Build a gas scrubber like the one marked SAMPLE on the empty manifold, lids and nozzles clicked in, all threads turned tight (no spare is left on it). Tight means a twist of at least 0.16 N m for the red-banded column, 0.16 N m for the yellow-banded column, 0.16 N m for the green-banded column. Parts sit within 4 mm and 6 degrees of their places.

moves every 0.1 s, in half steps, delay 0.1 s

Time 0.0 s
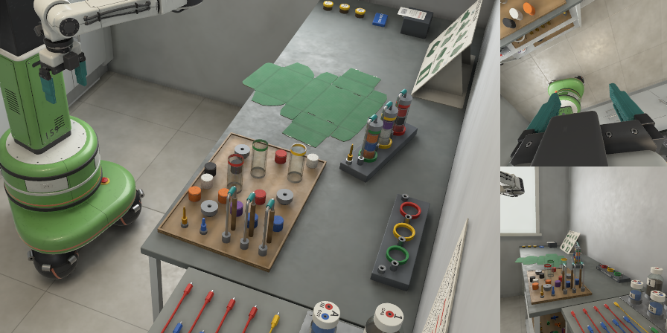C540 R395731593500600500443500418094e467673633

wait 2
R496498498500502500500
R492496496498504502500
R486496492496508504500e496510494
R480494489494510504500e494518490
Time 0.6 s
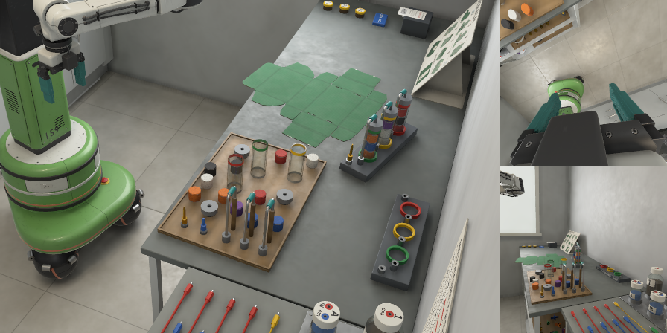C540 R394730593499600499441499419094e467673632

R474492485492514506500e490518488
R469488483490516506500e490524486
R465488479488520508500e487524484
R459484477488522510500e485530481
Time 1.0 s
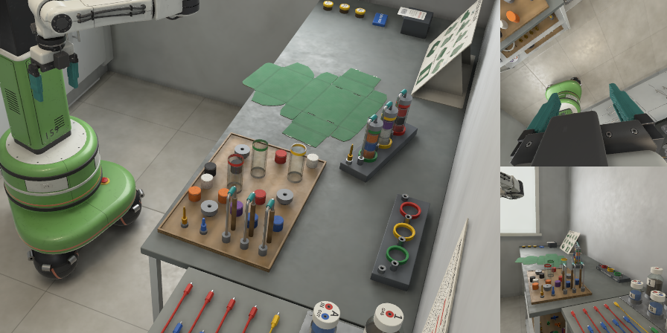C540 R388729589495600493433491426094e465677630

R457482475486524510500e485534481
R453478474484524509500e481536479
R447476472482526511500e477540477
R445472470480526513500
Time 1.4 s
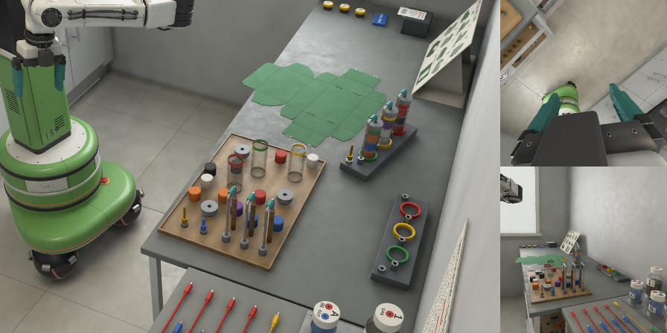C540 R378725584485598484422479441094e462683626

R445470468478528513500e473546479
R445468466476528513500e467562477
R445466464476526513500e463566477
R447462464474526513500e459560479
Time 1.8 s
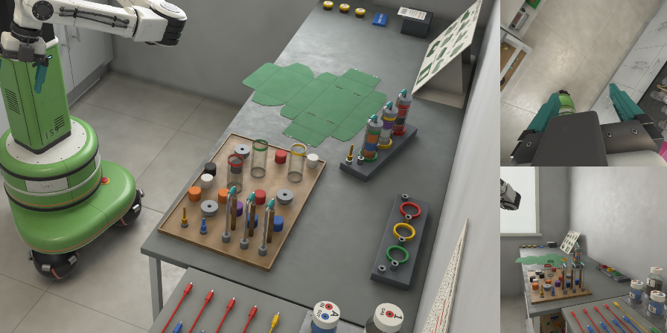C540 R367718577472592473415463462094e456693621

R449462464474526513500e459564483
R453466462474524513500e452566484
R459468461474520513500e450568488
R465472459474518513500e446572492
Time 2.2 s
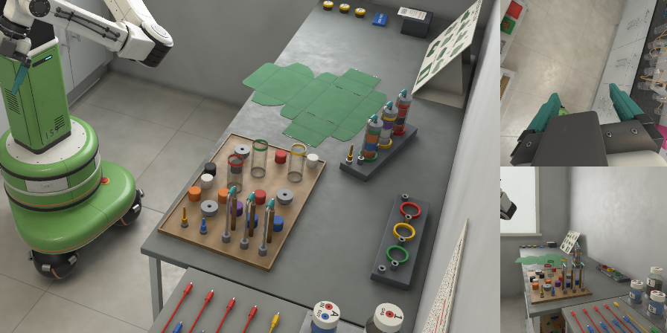C540 R356711569457583463415450486094e446706617

R473478457474516511500e442574496
R479488455476512509500e440576502
R487498456478508507500e440576508
R495508456480504507500e438578514
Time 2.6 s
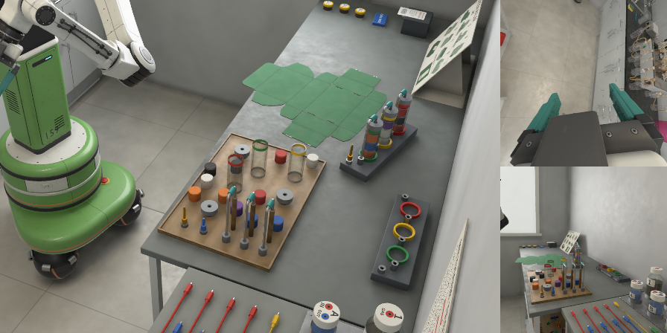C540 R351707560447571454418443505094e434722616

R503512458484494507500e433576518
R507504464490480512500e431564518
R511486472495464520500e431552516
R519466479501450530500e434540514
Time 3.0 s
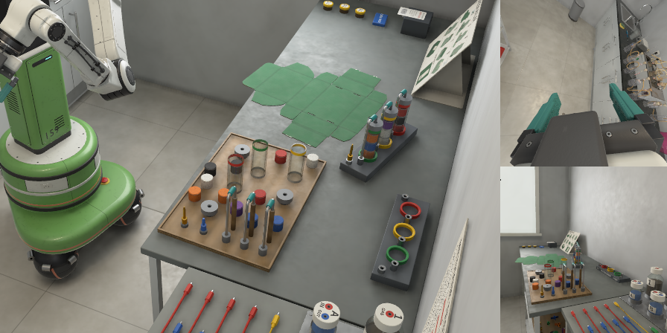C540 R352708552446563444422437505094e421737619

R531454485505440540500e434534512
R542454489506434546500e432530514
R550464488506434546500e431528516
R549472482505444538500e430518514
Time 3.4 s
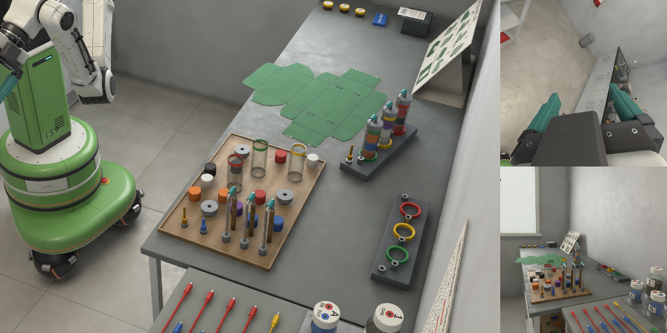C540 R360700548458551425449419473094e406744622

R539480471499460522500e424508510
R523490461498478502500e420498505
R509502456498490488500e416490503
R499516456501498480500e414486507
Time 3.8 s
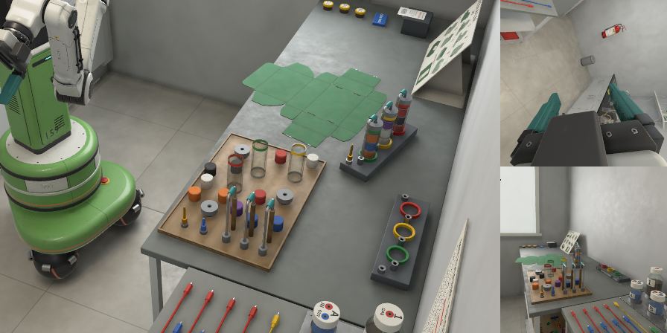C540 R367698541472548417466414462094e391747624

R493530460503502478500e412488513
R493538470505506482500e417488517
R502534486504508490500e427490520
R522518501498506500500e443492518
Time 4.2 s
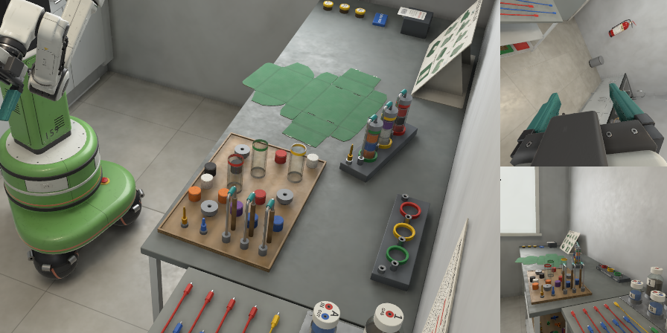C540 R366705534477554419454420460094e373744627

R542504511494504508500e459494517
R556500516491502516500e468492511
R554500516499498526500e464480503
R534502509513492542500e454454491
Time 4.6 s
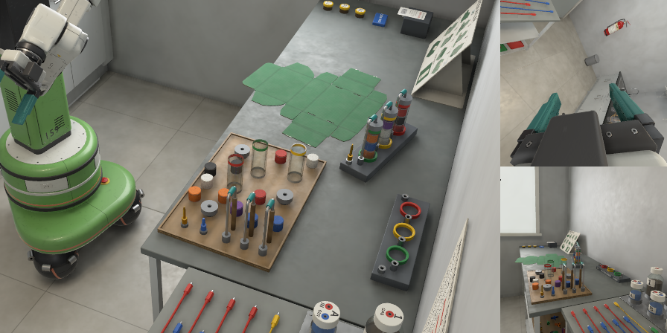C540 R376707536470548418460415465094e364743630

R502498500528490555500e449428480
R476496495538492561500e449414476
R462492497544494557500e455410477
R460494499544492549500e457408483
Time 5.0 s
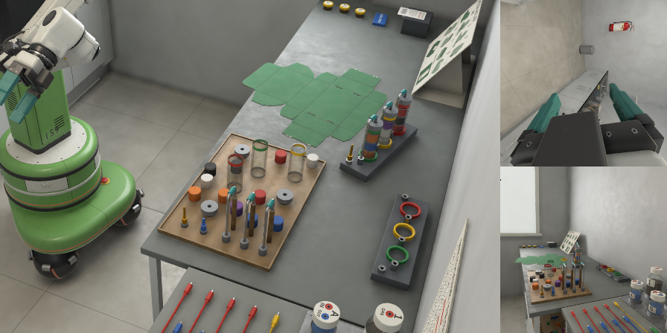C540 R375707536455550426497417445094e353730627

R472502497545488535500e458412491
R490516498541484517500e464418495
R508526502536482503500e472432499
R516530509532484493500e476442503
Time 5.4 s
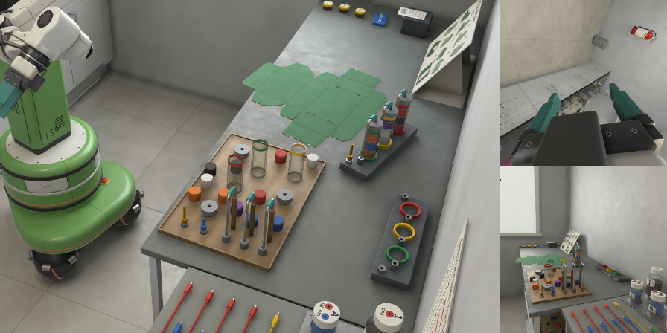C540 R371708536450561439520439423094e345711624

R520532513532486489500e480444503
R519534519530488489500e482444503
R515534527530490489500e482450507
R513532530528492487500e484452507
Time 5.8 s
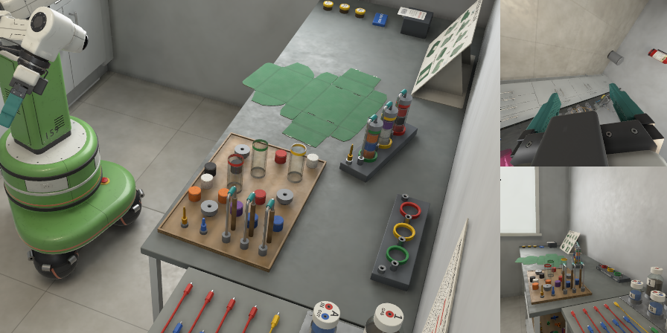C540 R374716539459576450524456413094e341699625

R513532532528496487500e486456510
R513534534527502485500e490456506
R513538534525510481500e492462506
R515542535521520475500
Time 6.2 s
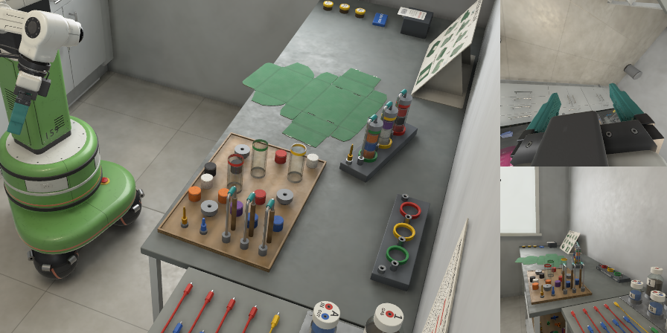C540 R377723546468588466522472407094e338690627

R517548531519530473500e496482504
R519550525515536472500
R517540519511538476500
R520540515509538478500
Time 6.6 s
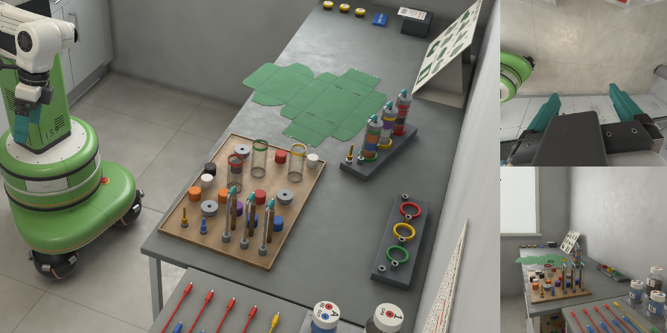C540 R381733552480597483495482402094e337686627

R518532511507536482500
R516528509507534484500
R514526508506530486500
R512522508506528488500
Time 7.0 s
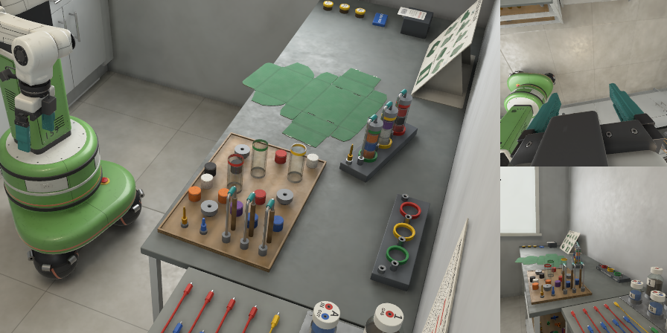C540 R384740554490599492468489406094e338694626

R512520508506526490500
R510516504504522492500
R508514504504520492500
R508512504504518492500
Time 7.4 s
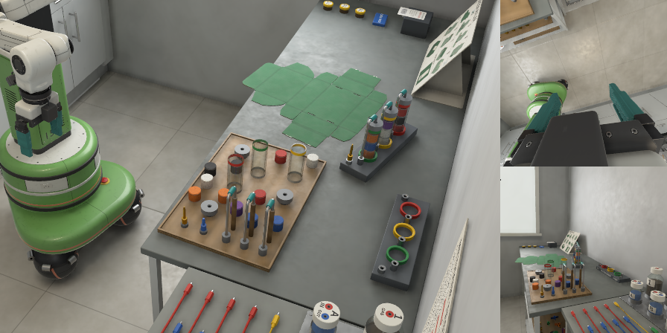C540 R386744555496600497451495413094e339698626

R506510504502514494500
R504508502502510496500
R502504502502508498500
R502502502
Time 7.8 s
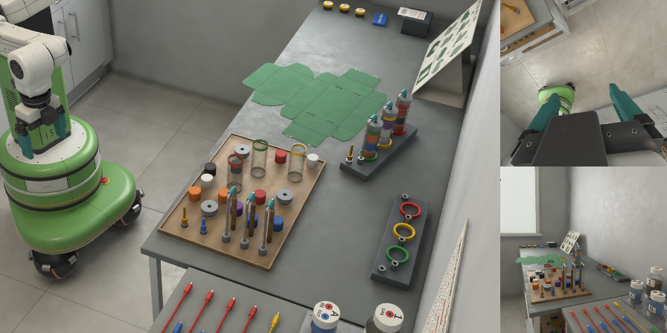C540 R388746556500600500443500418094e340701626

hold
hold
hold
B502501500
B506502500
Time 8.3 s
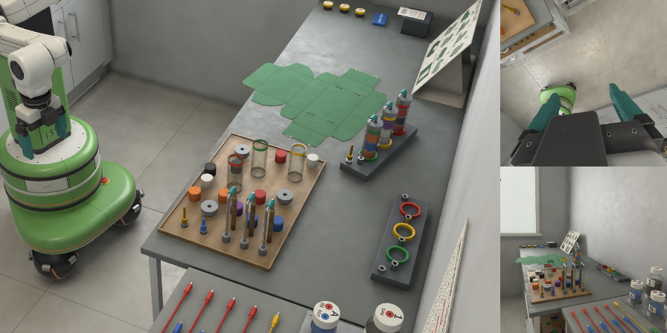C540 R388746556500600500442500419094e340701626

B511503500
B515505500
B520507500
B524508500
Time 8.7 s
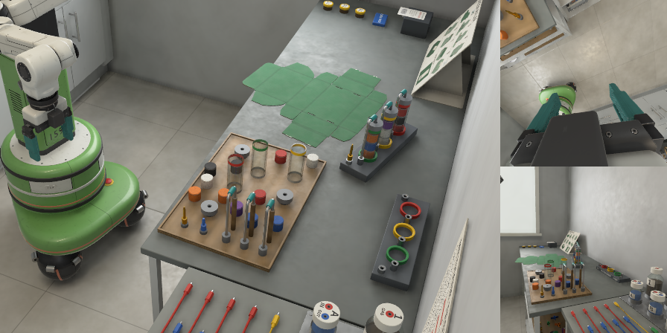C540 R393746555500600500442500419094e344701625

B528509500
B531510500
B535511500
B538512500
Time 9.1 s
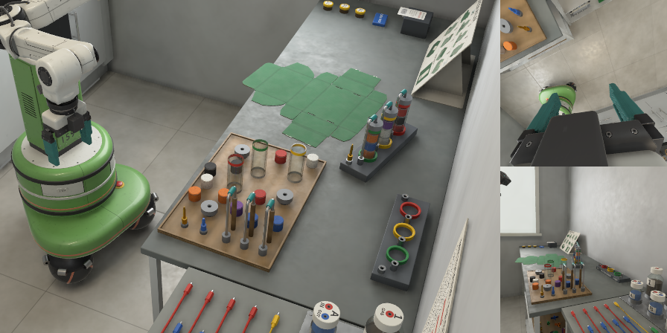C540 R406746551500600500442500418094e356701621

B539513500
B541513500
B542514500
B543514500
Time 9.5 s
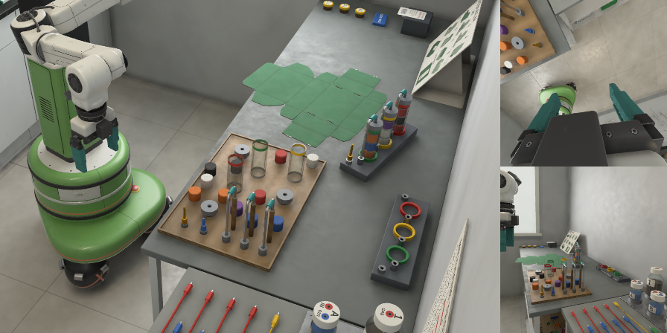C540 R424746545500600500442500419094e373701616

B543514500
B542513500
B541513500
B539513501
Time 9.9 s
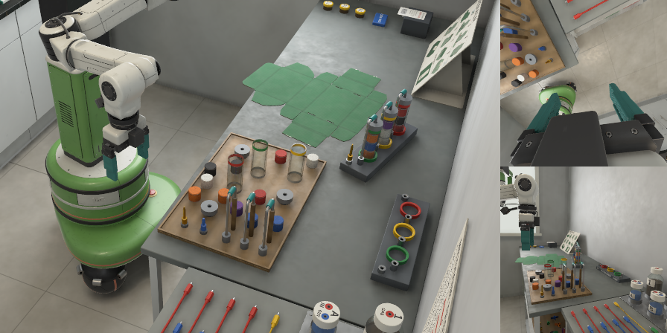C540 R443746539500600500442500418094e392701610

B537512500
B534511500
B531510500
B527509500
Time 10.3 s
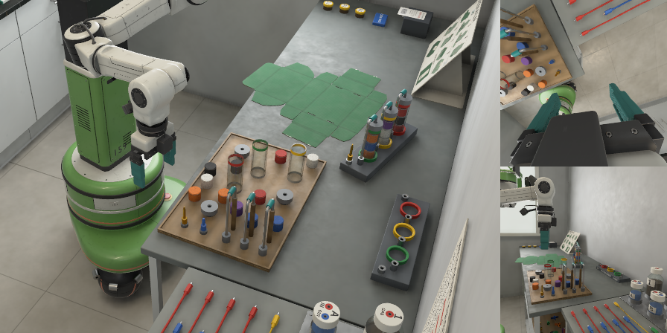C540 R459746535500600500442500418094e409701605

B523508500
B519506500
B515504500
B510503500
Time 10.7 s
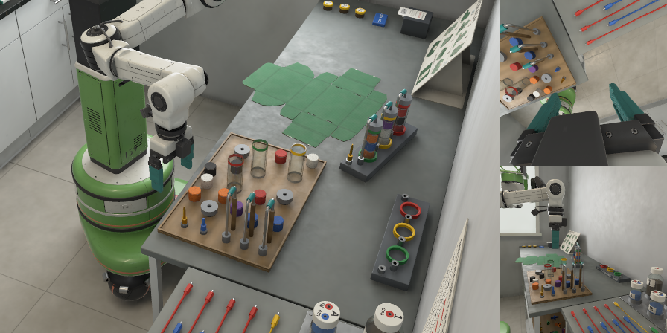C540 R468746532500600500442500418094e419701602

B505502500
hold
hold
B502500500
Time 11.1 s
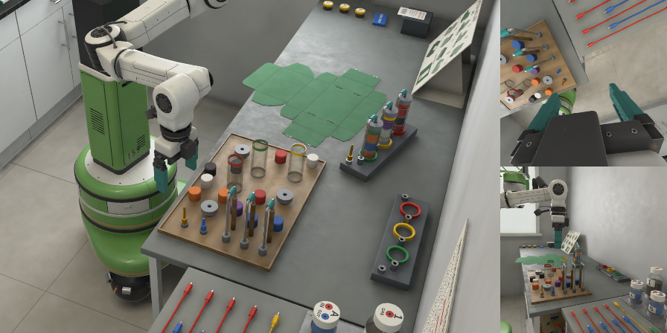C540 R470746531500600500442500418094e422701601

B503501500
B504502500
B505502500
B506502500
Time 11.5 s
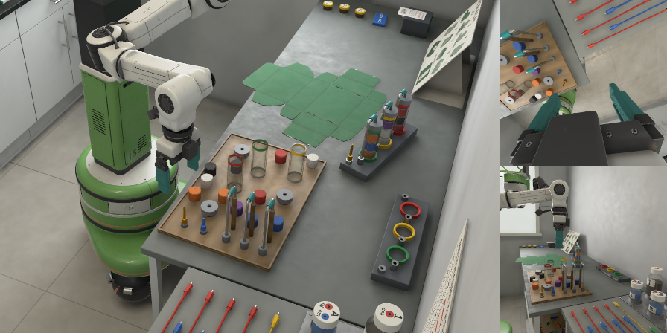C540 R472746531500600500442500418094e423701601

B506502500
B507502500
B508502500
B508503500
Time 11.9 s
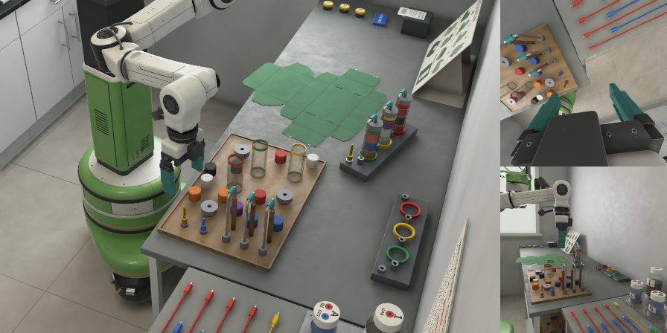C540 R475746530500600500442500418094e426701600

B509503500
B509503500
B510503500
B510503500
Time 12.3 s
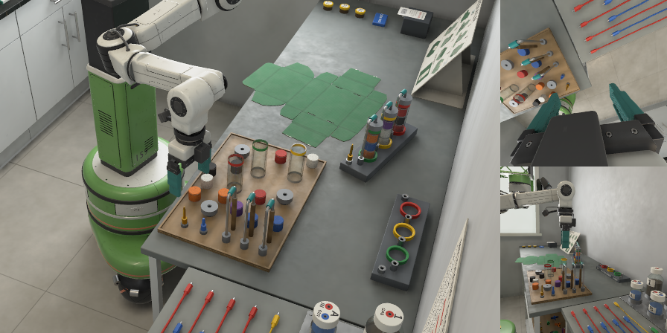C540 R479746529500600500442500418094e430701599

B510503500
B510503500
B510504500
B510504500
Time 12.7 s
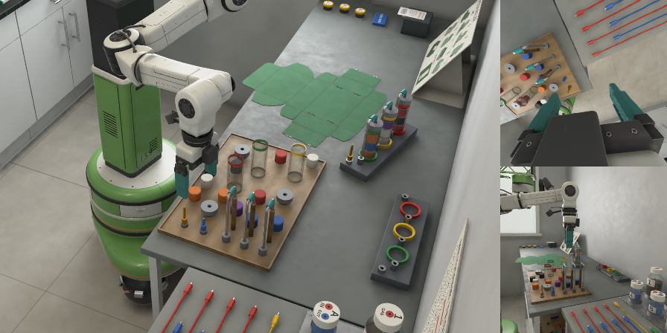C540 R483746527500600500442500418094e434701597

B510503500
B509503500
B509503500
B508503500
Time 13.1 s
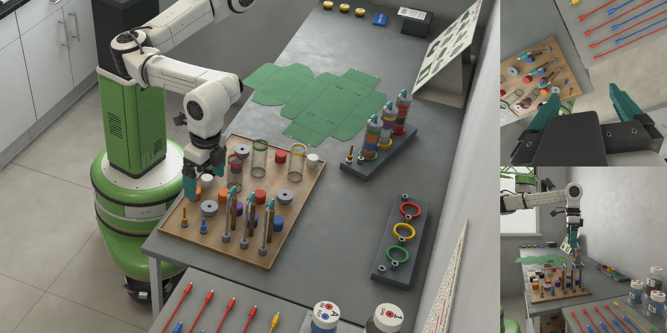C540 R487746526500600500442500418094e439701596

B508502500
B507502500
B506502500
B505502500
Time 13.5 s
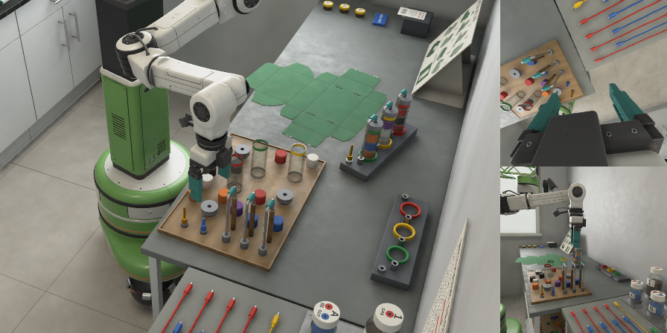C540 R491746525500600500442500418094e442701595

B505501500
B504501500
B503501500
hold
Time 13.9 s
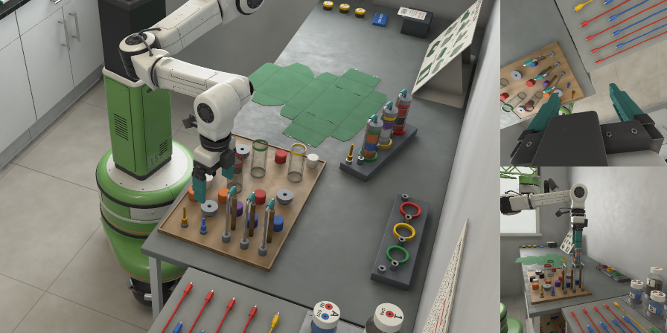C540 R492746524500600500442500418094e444701594

hold
B501500500
hold
B501501500
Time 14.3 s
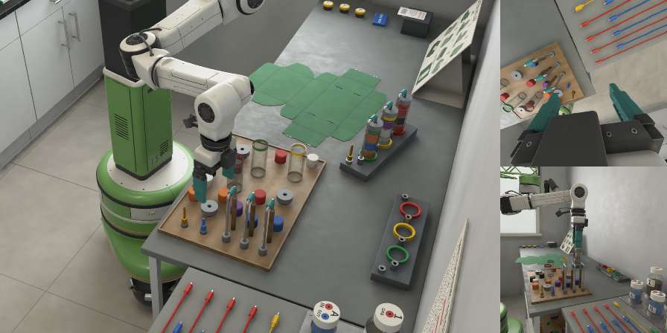C540 R493746524500600500442500418094e445701594

B502501500
B503501500
B503501501
B504501500
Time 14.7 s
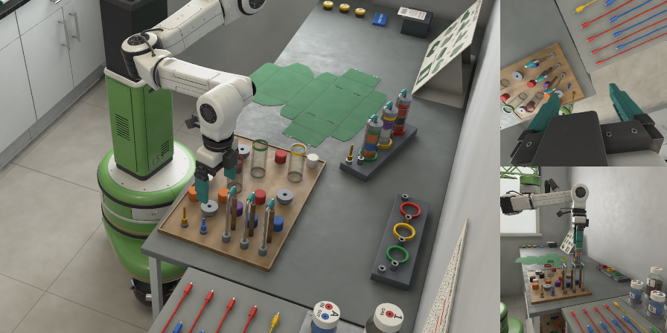C540 R494746524500600500442500418094e446701594

B504501500
B504501500
B505502500
B505502500
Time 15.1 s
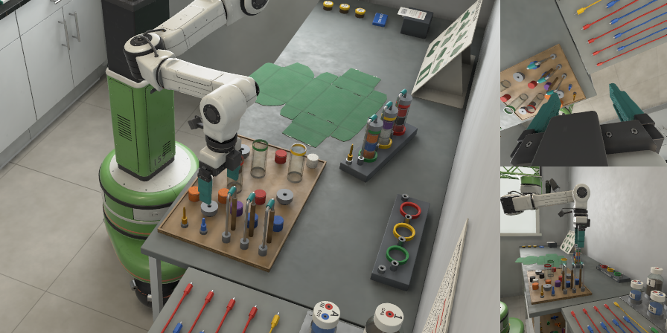C540 R496746524500600500442500418094e447701593

B505502500
B505501500
B505501500
B505502500
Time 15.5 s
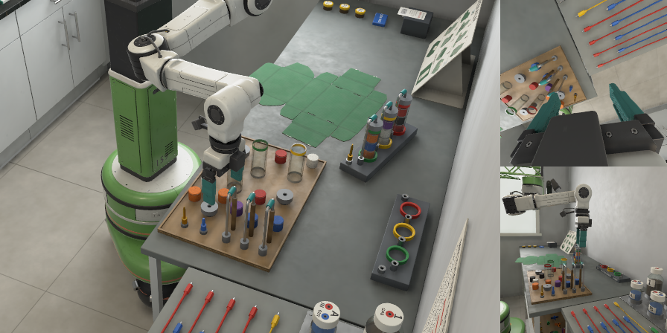C540 R498746523500600500442500418094e450701593

B504502500
B496498500
B489496500
B490497500
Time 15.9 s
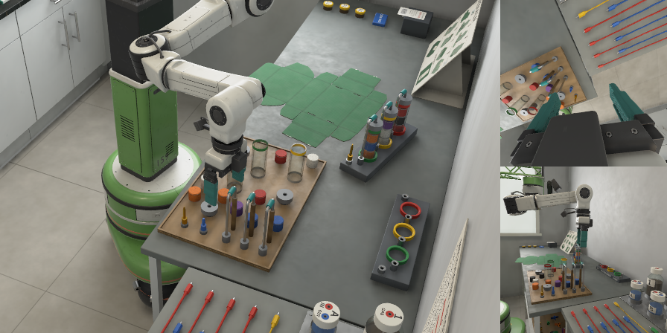C540 R498746523499600500442500418094e450701593

hold
hold
hold
hold
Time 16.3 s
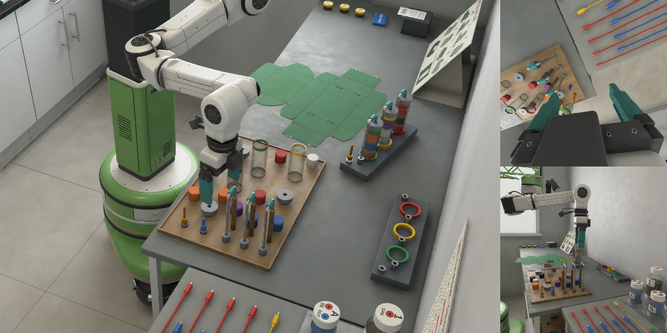C540 R496746523500600500442500418094e448701593

hold
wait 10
B498499500
B496499500
B495499500
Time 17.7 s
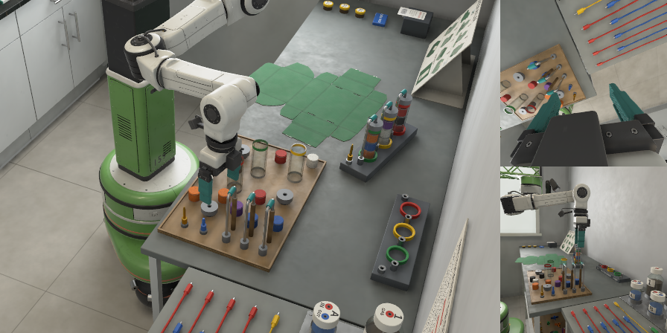C540 R496746524500600500442500418094e447701593

B496499500
B501499501
B503494505
B503483512
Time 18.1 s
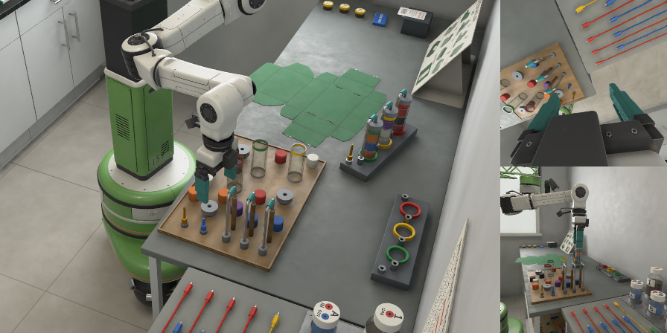C540 R494746524500600500442500418094e446701594

B503471521
B504462527
B506457532
B506453535
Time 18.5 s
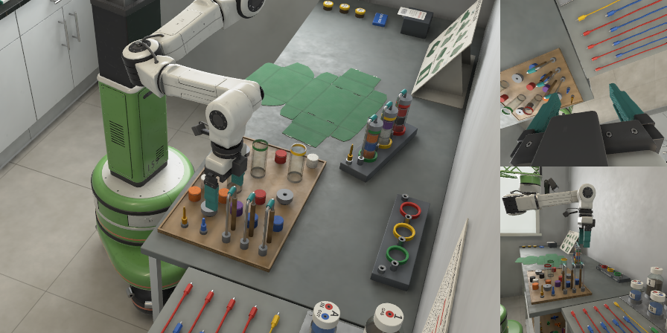C540 R500746517500600500447500415094e448701584

B506452535
B506454533
B505460529
B503468523
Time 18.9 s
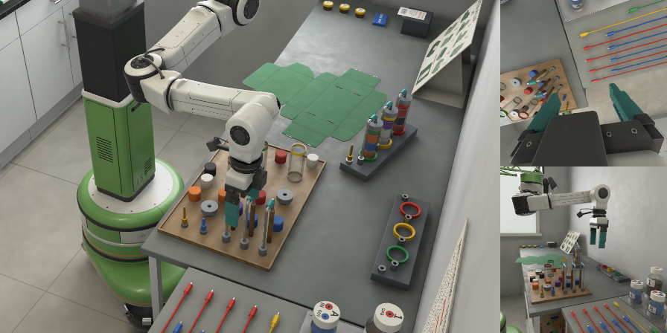C540 R511746506500600500456500410094e452701567

B502479516
B501490508
hold
hold
